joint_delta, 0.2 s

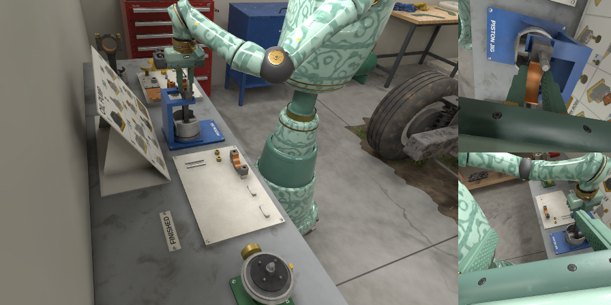R joints 59 42 -43 115 -84 79 -65, 365 -49 450, -17 90 -40, 98 21 6, 110. L joints 49 27 -45 87 101 -137 16, 489 212 181, 0 3 -100, 96 27 1, 21. Torso joints 513. Base. Camera 460 1061 612, -12 -77 -63, -99 9 8

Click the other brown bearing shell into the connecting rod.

R500500500499500500499500 L492493500489481511486515 B500500500
